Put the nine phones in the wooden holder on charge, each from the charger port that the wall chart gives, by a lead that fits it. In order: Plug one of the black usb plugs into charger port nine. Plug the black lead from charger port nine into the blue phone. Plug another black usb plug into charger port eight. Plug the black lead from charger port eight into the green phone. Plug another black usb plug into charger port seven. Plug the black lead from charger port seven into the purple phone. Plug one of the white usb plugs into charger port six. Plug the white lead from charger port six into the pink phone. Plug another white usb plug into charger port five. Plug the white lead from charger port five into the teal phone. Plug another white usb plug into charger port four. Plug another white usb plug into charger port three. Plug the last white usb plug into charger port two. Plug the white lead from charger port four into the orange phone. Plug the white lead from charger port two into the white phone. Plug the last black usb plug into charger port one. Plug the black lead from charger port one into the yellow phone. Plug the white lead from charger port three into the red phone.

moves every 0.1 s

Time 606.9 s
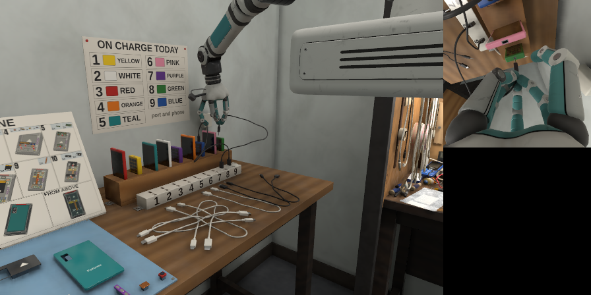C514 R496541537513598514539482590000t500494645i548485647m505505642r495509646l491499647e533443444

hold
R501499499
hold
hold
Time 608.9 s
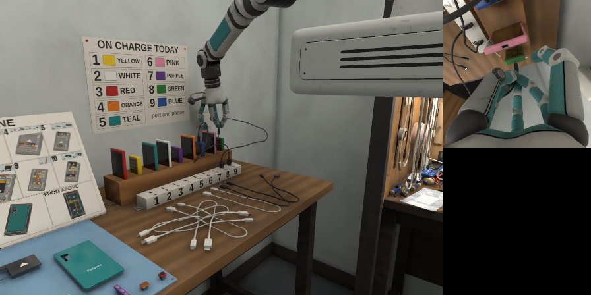C514 R495544537513598515539481590000t500494645i548485647m504505642r495509646l491499647e532444444

R499508496
R501510497m492490491
R501510498
R501511498
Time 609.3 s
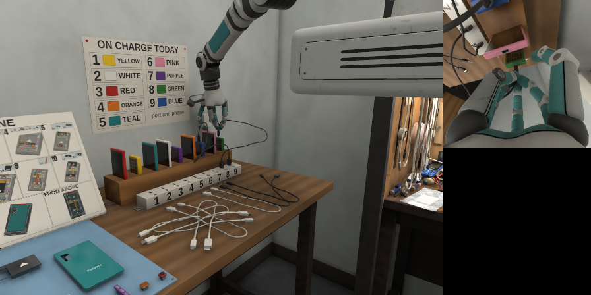C514 R495546536513598515539481590000t500494644i548485647m505506642r495510646l491499647e532446444

R502513498m492490492
R502514498l514502492
Rt500516489m493490492l514502491
Rt500520486l514501491
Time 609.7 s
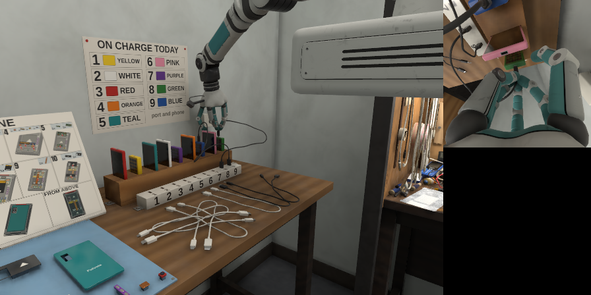C514 R495547536513598516539480590000t500495644i548485647m505506642r495510646l492499646e531447444

R503507497m493491493
R503501497
R503500498r506487492
R502500499
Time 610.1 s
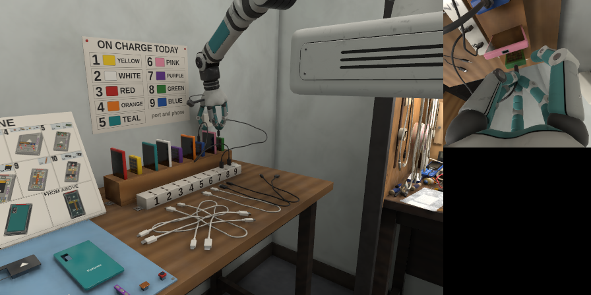C514 R495546536513598515539481590000t500496644i548485647m505507642r495511646l491500646e532446444

hold
R502501498r506487492
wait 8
R502503498
R502504498
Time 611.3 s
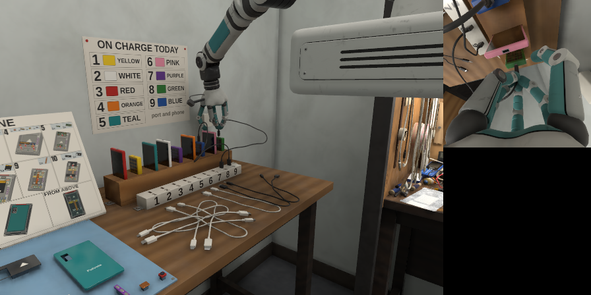C514 R495546536513598515539481590001t500496644i548485647m505507642r495511647l491500646e532445444

R503504497
R504505497
R504506500
R502506503
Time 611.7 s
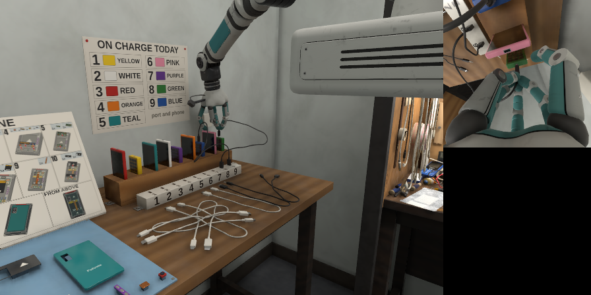C514 R496546536513598515539481590001t500496644i548485647m505507642r495511647l491501646e532445444

R499507502
R497508499
R498509495
R501509493r506487492
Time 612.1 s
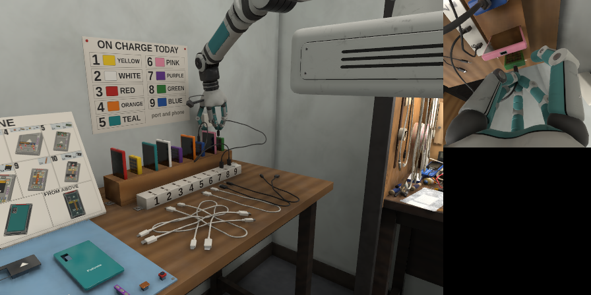C514 R494547536513598515539481590001t500496643i548485647m505508642r495511647l491501646e531447444

R505510494
R507511497m494490493
R505510500
R502509500
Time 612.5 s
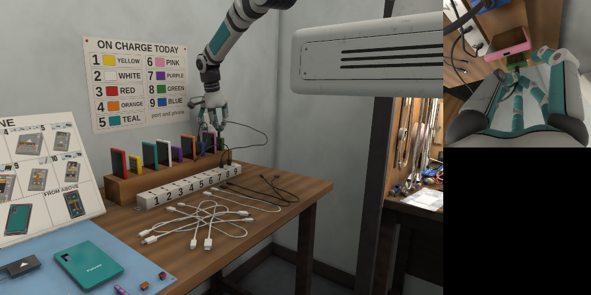C514 R495548536513598515539481590001t500497643i548485647m505508642r495511647l491500646e532446444

R501510500
hold
R502506499
R502502498
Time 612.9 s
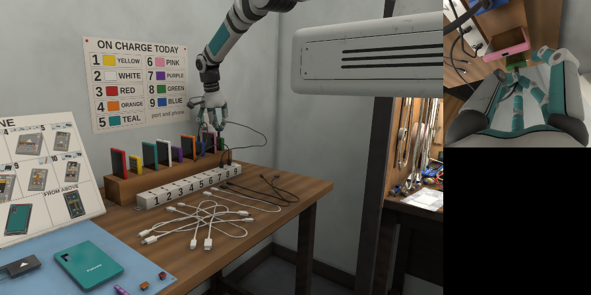C514 R495548536513598515539481590001t500497643i548485647m505508642r495512646l491501646e531447444

R502500498
R502498499
hold
R502499499
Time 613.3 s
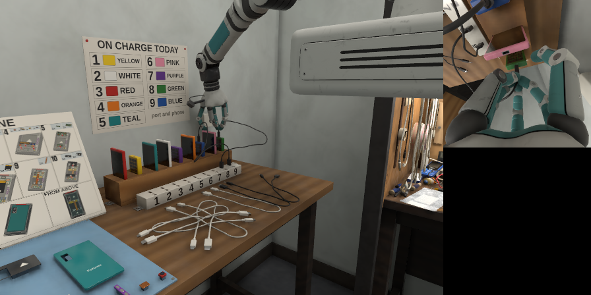C514 R495547536514598515539481590001t500497643i548485647m505508642r495511647l491501646e532446444

hold
hold
hold
Rt500503496m505506504r495503500l497494500
R501500499t500492499m505505500r494504500l495494501
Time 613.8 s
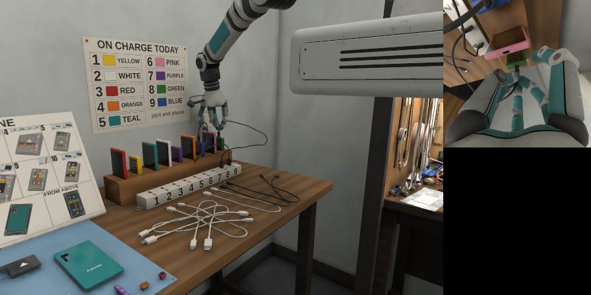C514 R495547536514598515539481590001t500497643i548485647m505508642r495511647l491501646e532445444

Rt500491499l495495501
Rt500491499m505506501r495505500l494496500
Rt500487502m506508502l494497500
Rt500485503m506509503l494498500
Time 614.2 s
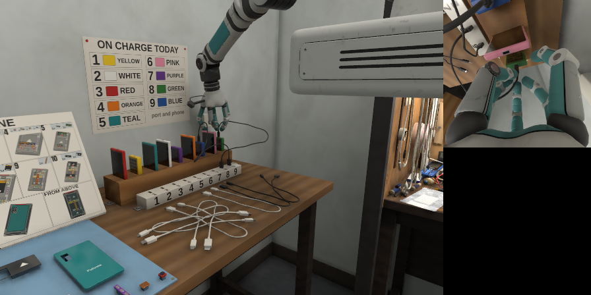C514 R495547536514598514539481590019t500486642i548485647m511515643r488516646l484495647e532446444

Rt500483504m506509503l495498500
Rt500483503m506509502
Rm506508502
hold
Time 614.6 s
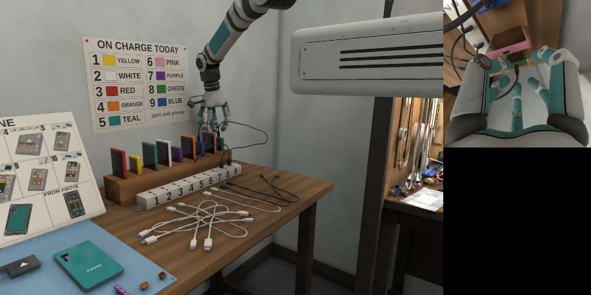C514 R495547536513598515539481590042t500465646i548485647m518525646r487518647l479493647e532446444

hold
R495492498m501501500
R490484497
R488475496
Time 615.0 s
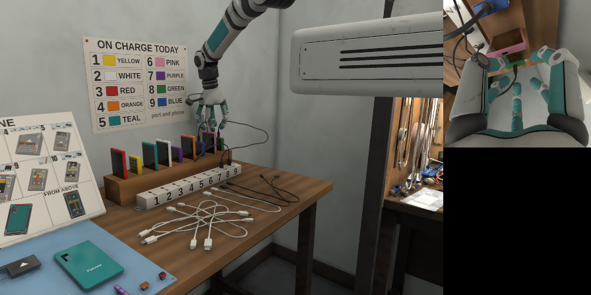C514 R493544536513598515539481590046t500463647i548485647m520528647r487518647l479493647e531445443

R491471493
R500469489497500503500
R511472484494500505500
R517477485494500505500
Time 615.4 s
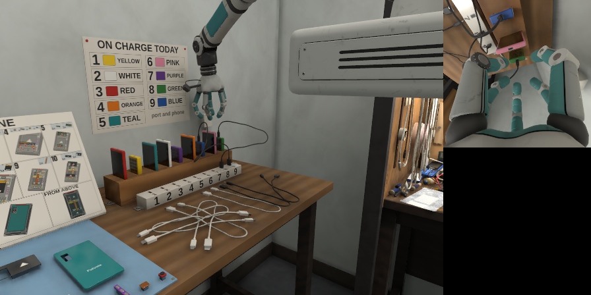C514 R492532532510599511540486591046t500463647i548485647m520528647r487518647l479493647e532433441

R515483487495501505500
R509491492496501503500
hold
hold
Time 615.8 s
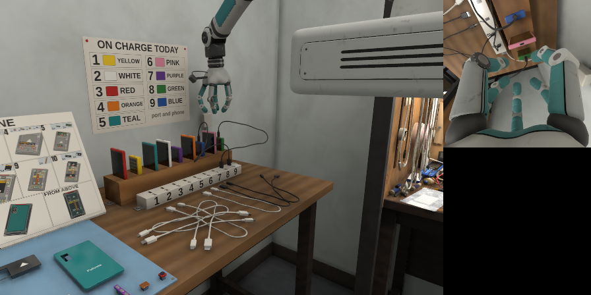C514 R496528528505600506541493591046t500463647i548485647m520528647r487518647l479493647e536426440

R501499499
R502499496500501500500t500495498i527491501m504506498r502497491l470490507
R506499482499506501500t500498494i565479483m502504494r502497486l411471485
R510499465498512502500t500502490m500500490l412472481
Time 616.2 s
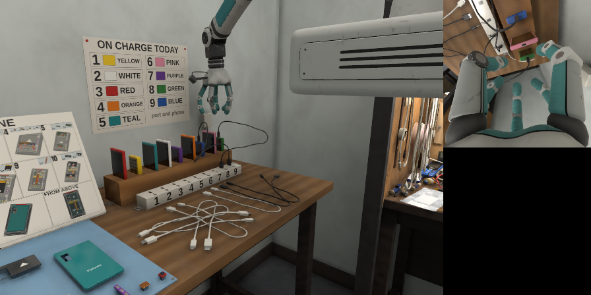C514 R497528525505600505544494589048t500460644i573477649m522531644r489515639l451484654e536423439

R514497453498517503500t500508488m496495488
R515498446498520503500t500510491m495493491
R516499444499521504500t500509496m494492496
R516500443499521504500t500506499m494491499
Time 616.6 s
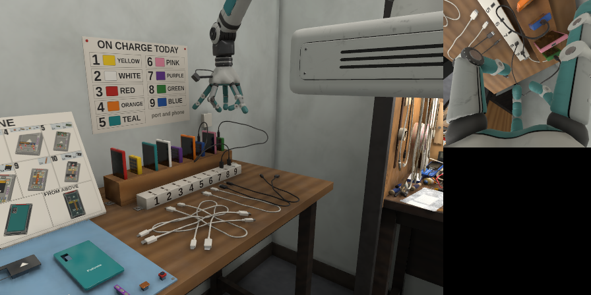C514 R502528503501600502567498574035t500471633i611464631m517524633r489515633l389464631e540405429

R516499443499521503500t500504500m494491500l498499498
R516499443499522503500t500505499i502499498m497495499
R516500444499522504500t500506499m497496499
R516504445499521504500t500505500
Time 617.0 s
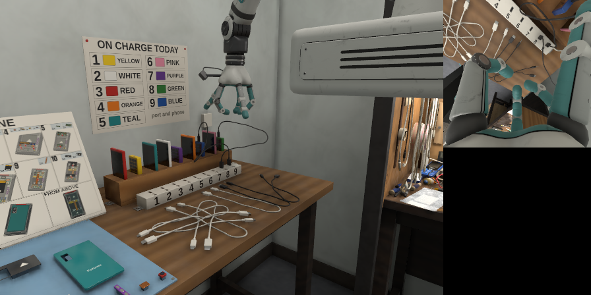C514 R507528482497600502586501552026t500476633i611464631m512517633r489515633l388464630e545391417

R514516452499521502500t500505500
R511529462498520501500t500501499m499499499r501498499
R506544477498513501500t500504497i498501502m497496497r503496497l502500502
R503553490t500501500i500500499m499500500r500499500l500500499
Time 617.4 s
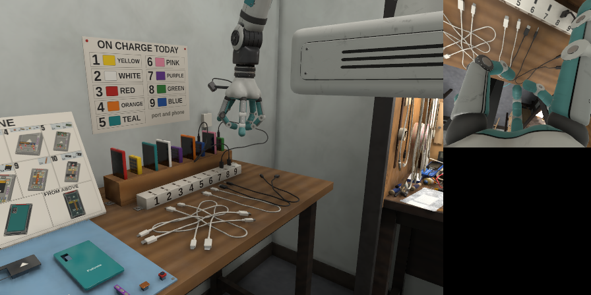C514 R512540463494600502597505523020t500481631i612463630m510514632r490513632l388464630e544391416

R502556498t500503499i499500501m499498499r501498499l501500500
R502552500500500501500t500504498i497501503m498497498r502497498l503501503
R502544500501500501500t500500501i503499497m501501501r499502501l498499498
R501533499i503499497
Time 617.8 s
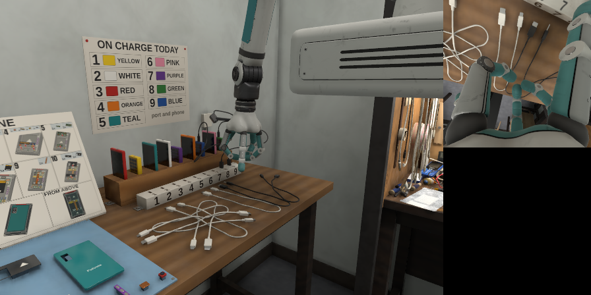C514 R513562462494600502597506522013t500485630i610464632m509512630r492511630l389464631e537406428

R500517499
R501505499l496499497
Rl496499496
hold
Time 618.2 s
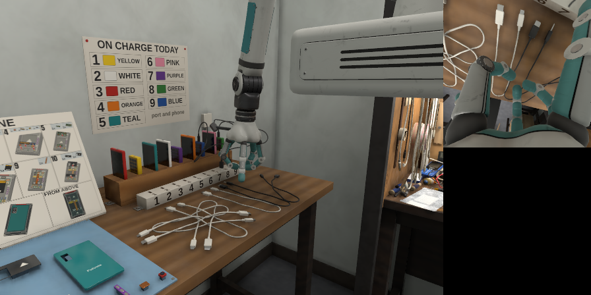C514 R513567462494600503597506523019t500483632i613463629m510514632r490514632l388463630e535409430

Rl499500499
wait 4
R501499500
hold
hold
hold
R502510501
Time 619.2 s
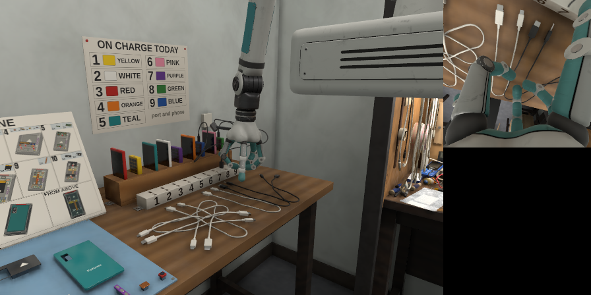C514 R513567462494600503597506523019t500483632i613463629m510514632r490514632l387463629e535409430

R503521501
R502526502
R502526502
R502525500
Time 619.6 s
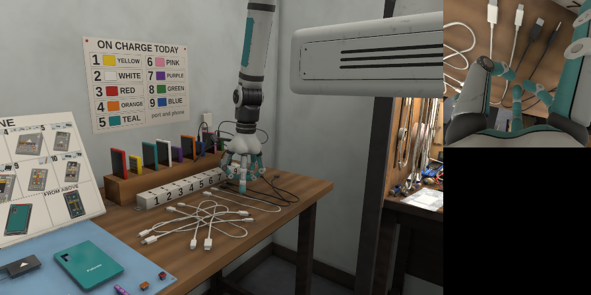C514 R513577463494600502597506523019t500483632i613463629m510514632r490514632l387463629e533418435

R502524499
R501520500
R501517500
R500512500
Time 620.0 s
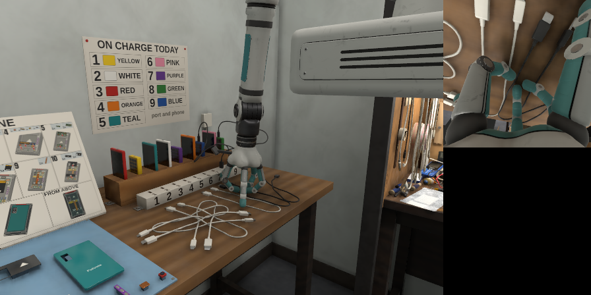C514 R513587463494600502597506523019t500483632i613463629m510514632r490514632l387463629e532426438

R501507499
hold
R501502500t500499501
hold
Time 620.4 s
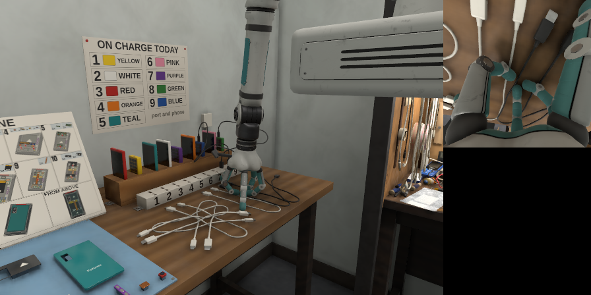C514 R513588463493600503597506523019t500483632i613463629m510514632r490514632l387463629e531428438

hold
Rt500500501m499499500r500500501
Rt500504501m498497501r502497501
hold
Rt500499501m497496500r502497501
Rm497496500r503497501
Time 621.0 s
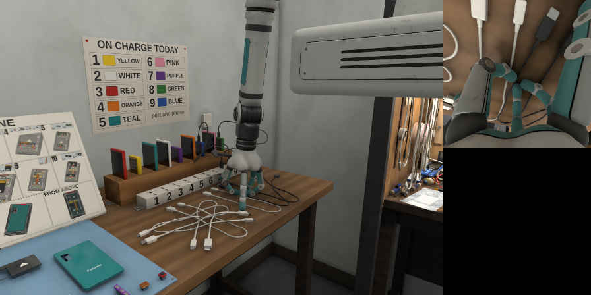C514 R513588463493600503597506523013t500485632i613463629m508512633r492511632l387463629e531428438

Rm497496500r503497501
R501501499m497496500r503497501
Rm497496500r503497500
Rm496496501r503496501
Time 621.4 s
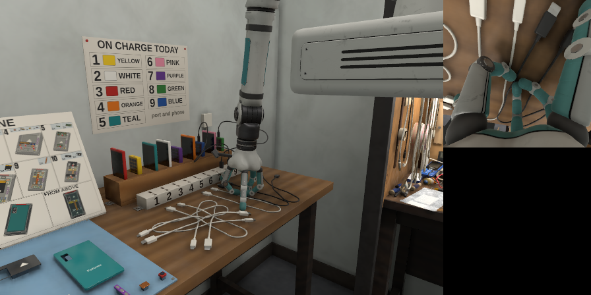C514 R513588463493600503597506523008t500483631i613463629m506507633r494507632l387463629e531428439

Rm496496502r504496502
Rm495496501r504496502
Rm494496500r505496501
Rm494497499r506497499
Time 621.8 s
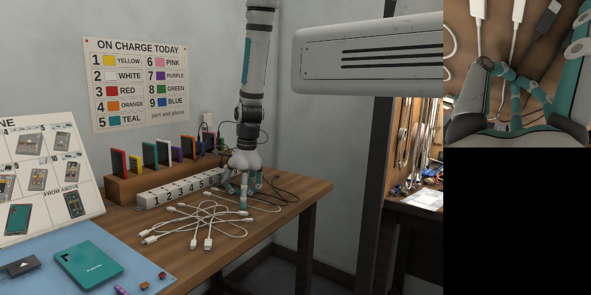C514 R514588464493600503597506523004t500482633i613463629m506502634r494502634l387463629e531427438

Rt500501500m497501499r503501499
Rt500505497i498501502m494498496r506499496l502501502
Rt500511492i495502505m491494491r510494491l506502505
Rt500515488i494502505m487489487r513490487
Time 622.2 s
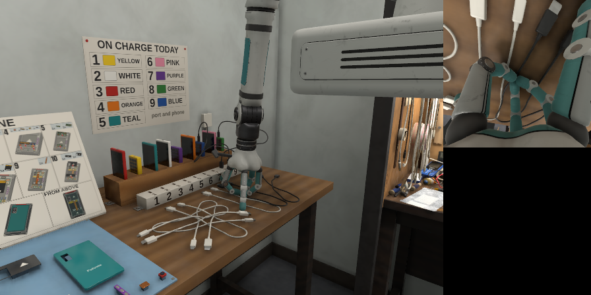C514 R513588463494600503597506523000t500487630i611464630m506500633r494500632l389464630e531428438

Rt500512491i494502505r513490488l506502505
Ri494502505m487490489r512491490l506502505
Ri494502505
Rt500511490i494502505r513491489l506502505
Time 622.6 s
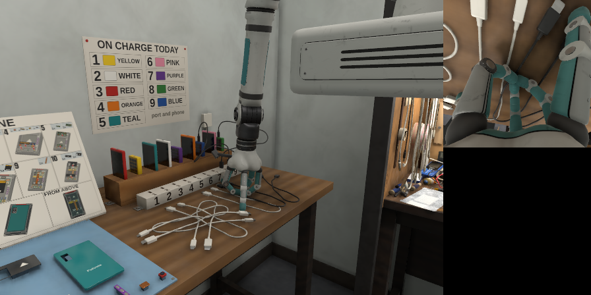C514 R513588463493600502597506523000t500488630i605466636m505498633r495498632l391465632e531428439

Rt500512490i494502504m487491488l506502505
Ri497501502
R501500500l506502505
R501495500i496501503m486490487r513491488
